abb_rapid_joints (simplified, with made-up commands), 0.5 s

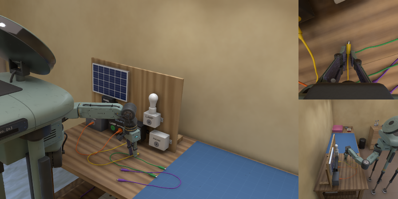R joints -52 91 85 114 -87 -87 -42, 710 -52 23, 15 -5 -99, -34 -94 0, 11. Torso joints 590. Base. Camera -329 -792 809, 79 50 -36, 56 -83 6
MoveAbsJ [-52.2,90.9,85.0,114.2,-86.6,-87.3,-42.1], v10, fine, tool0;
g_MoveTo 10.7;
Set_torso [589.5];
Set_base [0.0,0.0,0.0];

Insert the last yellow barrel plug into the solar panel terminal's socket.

MoveAbsJ [-50.2,91.6,85.1,110.9,-87.4,-86.8,-40.9], v40, fine, tool0;
g_MoveTo 0.1;
Set_torso [590.8];
